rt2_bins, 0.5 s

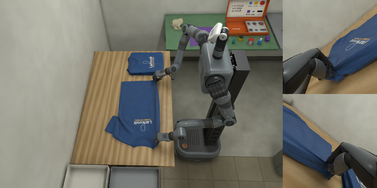R 447 -264 48, 35 2 -94, 94 2 35, 0, tips 16 36 124, 24 51 125, 6 51 125, -13 48 121. L 430 331 49, 36 0 -93, -93 -3 -36, 0, tips 16 -38 125, 24 -54 125, 6 -52 127, -13 -48 121. Base. Camera 443 1104 1758, 6 -58 -81, -100 -4 -5

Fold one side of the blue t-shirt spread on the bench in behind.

0 157 126 168 128 128 128 255 128 128 128 128 128 128 128 128 128 128 128 128 157 131 167 128 128 128 255 128 128 128 128 128 128 128 128 128 128 128 128 128 128 128
